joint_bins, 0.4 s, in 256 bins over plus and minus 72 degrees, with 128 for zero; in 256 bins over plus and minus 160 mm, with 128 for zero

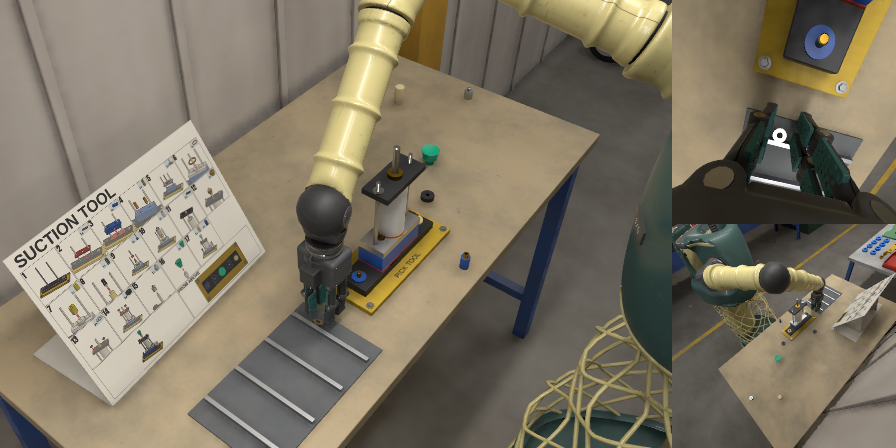R joints 110 17 47 105 -77 -51 -165, 674 11 39, 0 0 -100, -88 47 0, 28. Torso joints 631. Base. Camera 521 848 1058, 11 -71 -69, -99 -16 1

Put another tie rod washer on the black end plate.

126 127 127 127 127 130 129 65 128 128 128 128
